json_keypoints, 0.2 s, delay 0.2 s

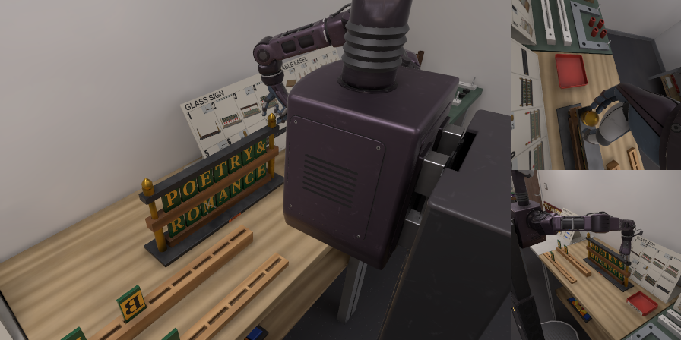R 464 -410 242, 34 23 -91, -76 -50 -41, 36, tips 12 15 104, 20 64 105, 6 64 105, -8 34 55, -18 33 50. Base. Camera -86 394 729, 50 -65 -58, -80 -60 -1
{"arm": {"points": [423.6, -437.5, 351.8, 485.7, -395.8, 253.9, 442.9, -424.0, 230.9], "thumb": [12.5, 15.0, 104.0], "index": [20.0, 63.8, 105.5], "middle": [5.6, 63.7, 105.3], "ring": [-8.2, 33.9, 55.2], "little": [-18.1, 33.0, 50.1]}, "base": [0.0, 0.0, 0.000]}

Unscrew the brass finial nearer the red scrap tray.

{"arm": {"points": [423.8, -437.4, 351.8, 479.6, -399.7, 250.5, 449.3, -419.8, 234.2], "thumb": [12.6, 22.8, 104.7], "index": [20.1, 53.1, 105.5], "middle": [5.6, 54.8, 105.3], "ring": [-8.2, 33.8, 54.7], "little": [-18.0, 33.1, 50.1]}, "base": [-0.1, -0.1, 0.000]}
